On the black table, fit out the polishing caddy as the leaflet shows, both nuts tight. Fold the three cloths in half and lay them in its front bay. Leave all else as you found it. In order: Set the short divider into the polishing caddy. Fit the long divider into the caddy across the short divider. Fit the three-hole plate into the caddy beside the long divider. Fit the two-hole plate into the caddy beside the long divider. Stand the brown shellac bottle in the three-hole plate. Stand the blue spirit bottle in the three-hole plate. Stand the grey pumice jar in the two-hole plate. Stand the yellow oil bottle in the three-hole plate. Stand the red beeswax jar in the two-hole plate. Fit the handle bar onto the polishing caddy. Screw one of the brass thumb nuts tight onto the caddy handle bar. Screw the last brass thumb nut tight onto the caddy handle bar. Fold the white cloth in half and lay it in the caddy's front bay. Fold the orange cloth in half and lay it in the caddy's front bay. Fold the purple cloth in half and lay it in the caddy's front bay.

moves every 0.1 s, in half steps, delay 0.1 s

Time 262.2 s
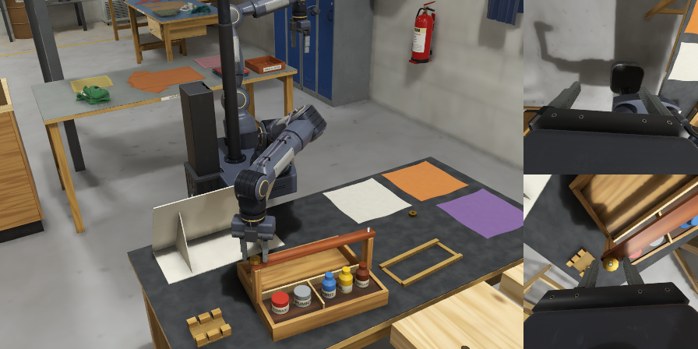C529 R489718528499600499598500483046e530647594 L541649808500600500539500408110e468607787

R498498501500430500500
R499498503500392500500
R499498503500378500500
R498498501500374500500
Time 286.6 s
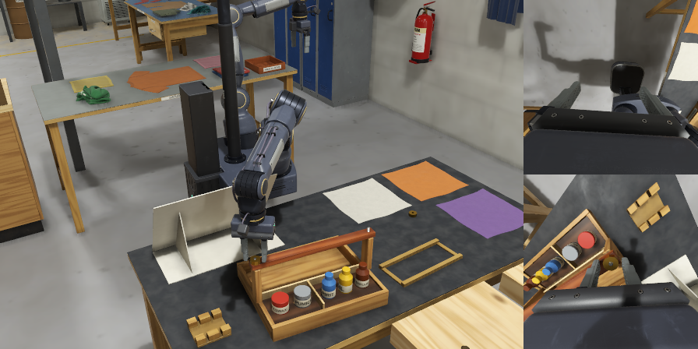C529 R489719528500600499402500518040e516636598 L541649808500600500539500408110e468607787

hold
R498498501500500500497
hold
R498498501500502500497
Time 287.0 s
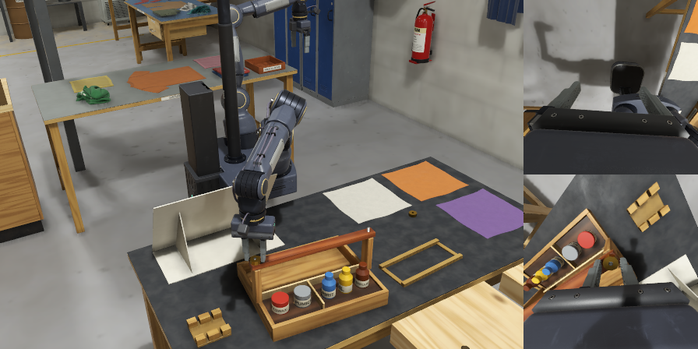C529 R489719528500600499402500518034e517636598 L541649808500600500539500408110e468607787

hold
R499498503499500498497
hold
R499500503500500500497
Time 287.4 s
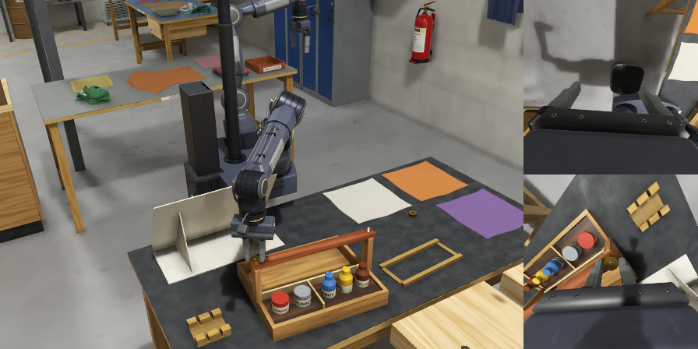C529 R489718528500600499402500518030e516636598 L541649808500600500539500408110e468607787

hold
R499498503500500500497
R499498503500500500497
R499498503500500500497
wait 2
R499498503500514500500
R498498501500546500500
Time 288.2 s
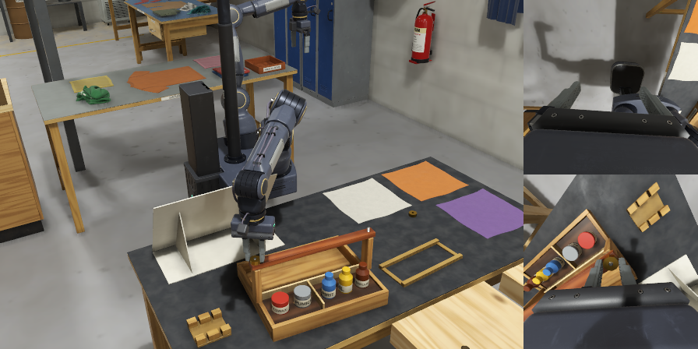C529 R489719528500600499402500518029e517636598 L541649808500600500539500408110e468607787

R498500501500572500500
R498500501499580498500
R498500501499582498500
R498498501500582500500
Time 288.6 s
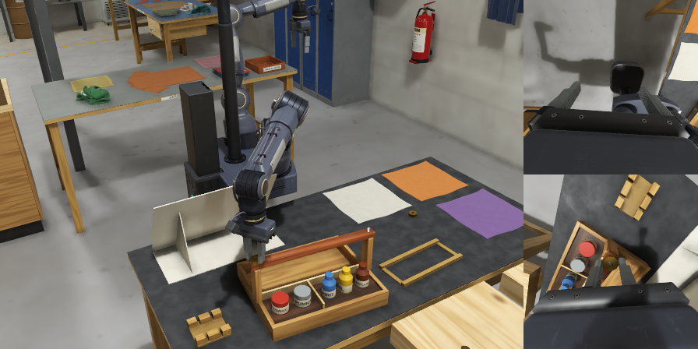C529 R489719528500600498423501564029e519638597 L541649808500600500539500408110e468607787

R498498501500582500500
R498498501499582498500
R499498503499584498497
R499498503499582498500
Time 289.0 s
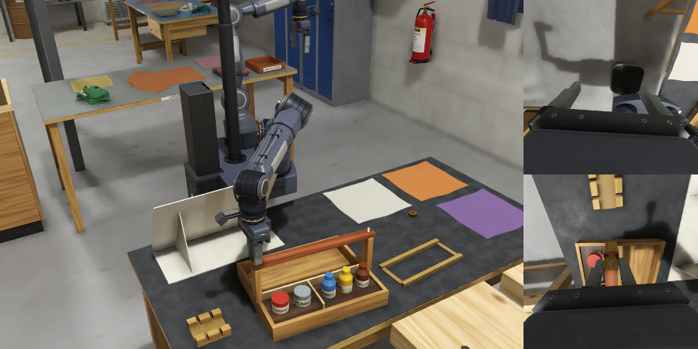C529 R489719528499600499465501594029e521639597 L541649808500600500539500408110e468607787

R498500501500584500500
R498500501500580500497
R499500503500582500500
R498498501500490500500
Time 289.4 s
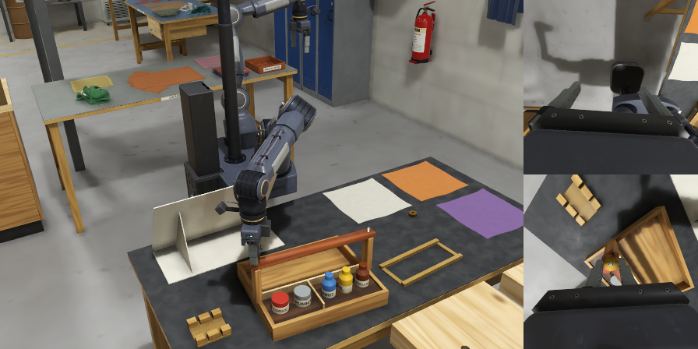C529 R489719528499600499524501597029e523641596 L541649808500600500539500408110e468607787

R498498501500456500506
R498498501
R498498501500500500506
hold
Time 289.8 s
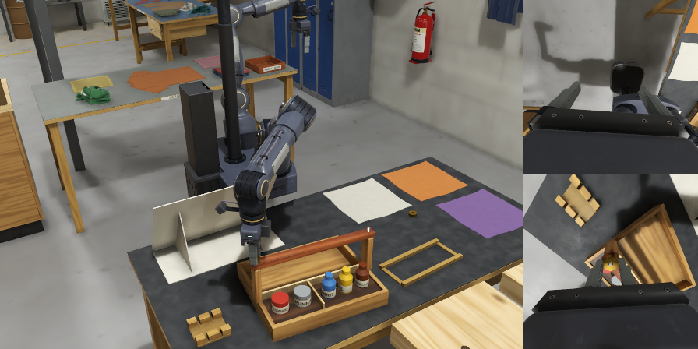C529 R489719528499600500519501598028e523641596 L541649808500600500539500408110e468607787

R498498501500500500517
hold
hold
hold
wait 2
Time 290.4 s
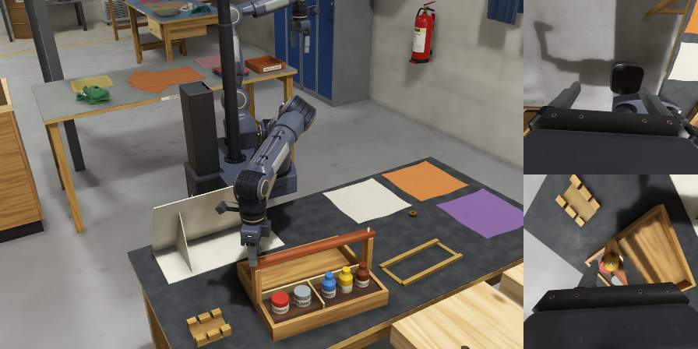C529 R489719528499600500519501598046e523641596 L541649808500600500539500408110e468607787

hold
R499500503500480500500
R499498503500436500500
R499498503500400500500
R498498501500386500500
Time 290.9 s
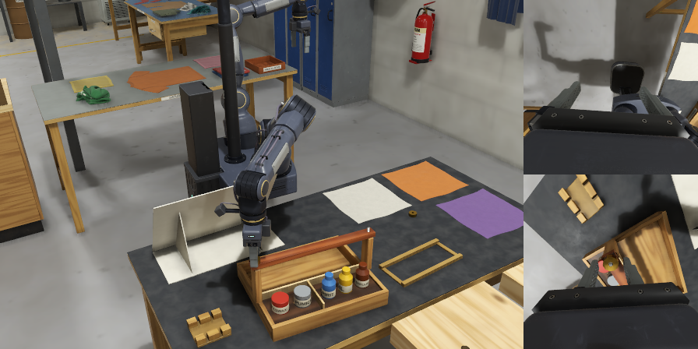C529 R489718528499600499490501599046e521639597 L541649808500600500539500408110e468607787

R498500501501384502500
R498498501501404502500
R501498502500448500500
hold
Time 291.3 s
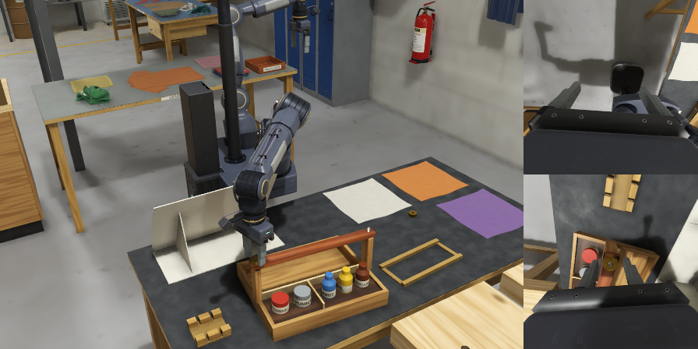C529 R489719528499600499426500567046e519638597 L541649808500600500539500408110e468607787

hold
hold
R498498501500500500500
hold
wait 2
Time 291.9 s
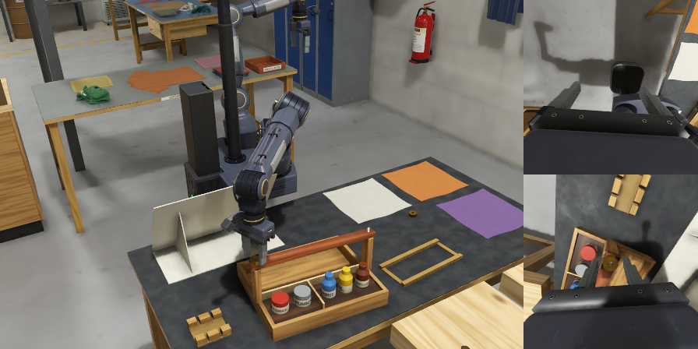C529 R489719528499600499425500566046e519638597 L541649808500600500539500408110e468607787

R499498503500500500497
hold
hold
R498500501500500500497
hold
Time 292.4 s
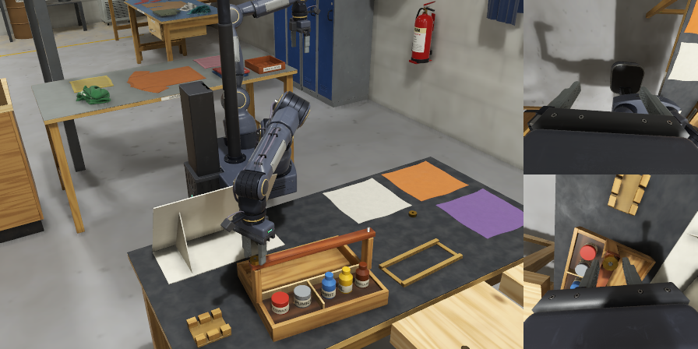C529 R489719528499600499425500566040e519638597 L541649808500600500539500408110e468607787

R498498501500500500497
hold
R499498503500500500497
hold
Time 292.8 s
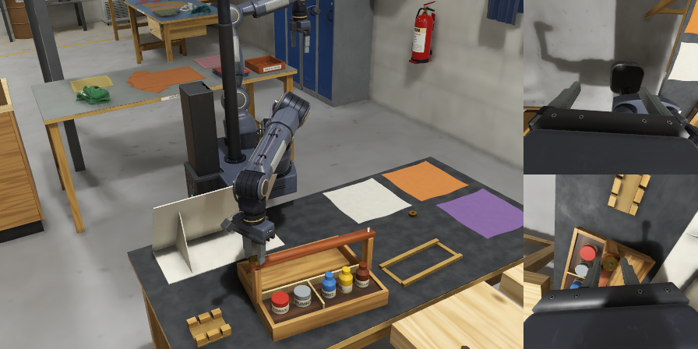C529 R489719528499600499425500566033e519638597 L541649808500600500539500408110e468607787

R501498502499500498497
hold
R498498501500500500497
hold
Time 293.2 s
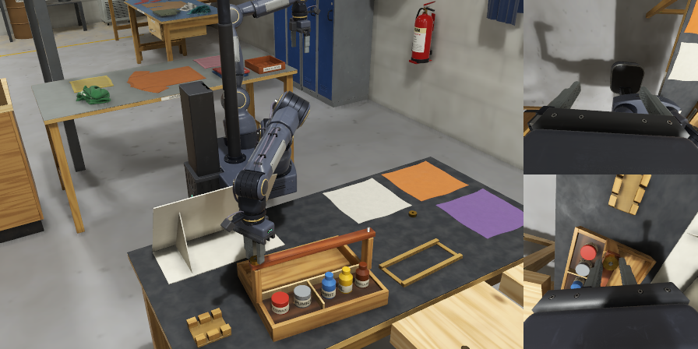C529 R489719528500600499425500566029e519638597 L541649808500600500539500408110e468607787

R498500501498500501497
hold
R498500501500500500497
R498500501500500500497
R498500501500500500497
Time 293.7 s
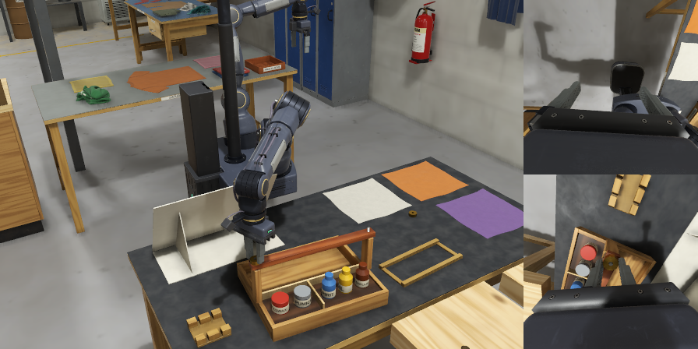C529 R489719528499600499425500566029e519637597 L541649808500600500539500408110e468607787

hold
R498498501
R498498501500500500497
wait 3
R498498501500504500500
R498498501500512500500
R498498501500518500500
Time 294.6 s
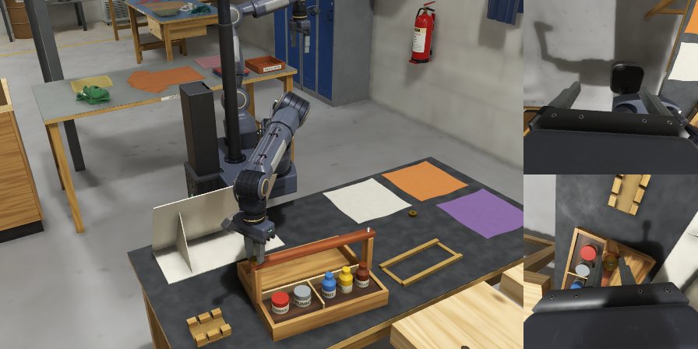C529 R489719528499600499426500568029e519638597 L541649808500600500539500408110e468607787

R499498503500522500497
R499498503500522500497
R499498503500522500497
R498498501499522498497
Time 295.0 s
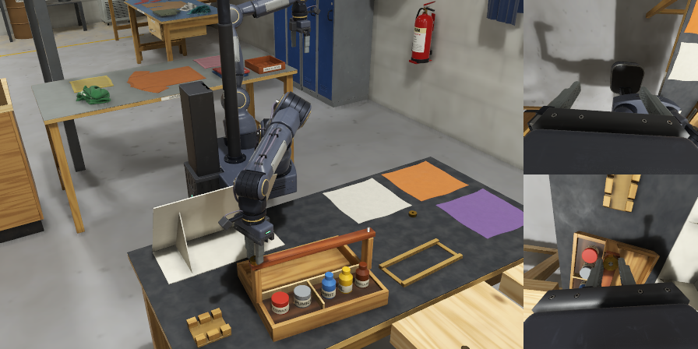C529 R489719528499600499436500577028e520638597 L541649808500600500539500408110e468607787

R498498501499524498500
R498498501500524500500
R499500503500522500500
R499500503500516500500
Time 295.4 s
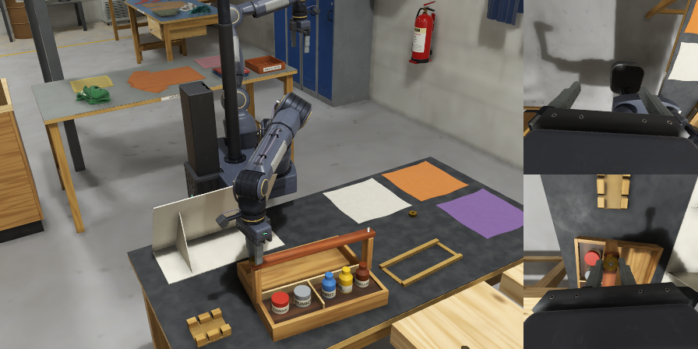C529 R489718528499600499450500587029e520639597 L541649808500600500539500408110e468607787

R499500503500512500500
R498498501500508500500
R498498501500498500500
hold
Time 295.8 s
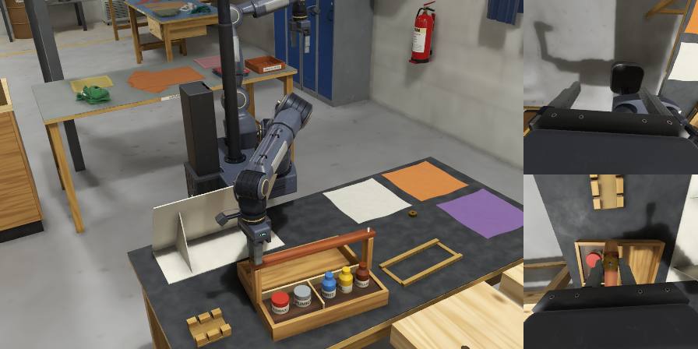C529 R489718528499600499456500590029e521639597 L541649808500600500539500408110e468607787

hold
hold
hold
R498498501500500500517
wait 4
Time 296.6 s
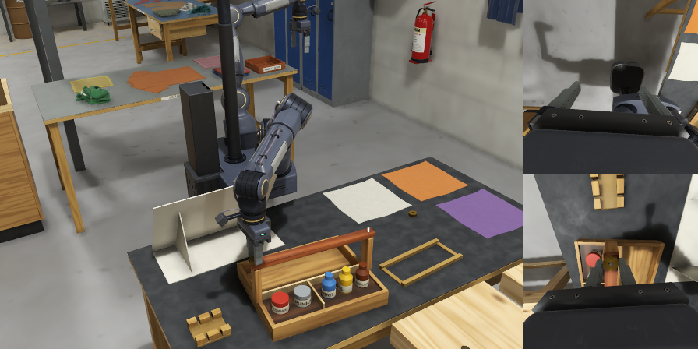C529 R489718528499600500455500589031e520639597 L541649808500600500539500408110e468607787

hold
hold
hold
R499498503500480500500
R499498503500440500500
